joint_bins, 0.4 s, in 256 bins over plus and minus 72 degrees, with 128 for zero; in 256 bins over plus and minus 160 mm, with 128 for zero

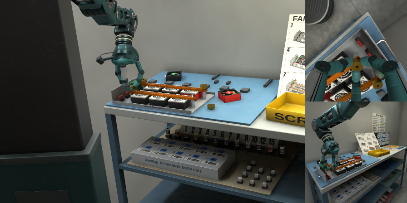R joints 9 52 23 -2 -110 -3, 559 -78 951, 8 -2 -100, 99 -10 8, 19, tips 0 -16 152, 16 9 151, -16 9 152. Torso joints 834. Base. Camera -938 -363 1444, 93 13 -35, 10 -99 -11

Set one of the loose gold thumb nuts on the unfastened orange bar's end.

137 122 139 174 135 204 7 128 128 128 128 128 129 128 128 128 128 128 128 128
